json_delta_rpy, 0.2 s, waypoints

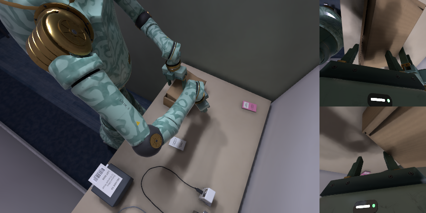R 483 -174 69, 40 16 -90, -37 93 0, 60. L 371 -61 101, 19 -16 -97, 76 -60 25, 78. Base. Camera 227 -551 765, 5 49 -87, 99 -10 1

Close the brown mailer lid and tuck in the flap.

{"right": {"position": {"x": 0.0, "y": -0.7, "z": -0.1}, "rotation": {"roll": 0.0, "pitch": -0.2, "yaw": -0.1}, "grip": 0.55}, "left": {"position": {"x": -0.6, "y": -0.3, "z": -4.4}, "rotation": {"roll": -0.1, "pitch": -0.3, "yaw": 0.0}}, "base": {"forward": 0.3, "left": 0.1, "turn_left": 0.0}}
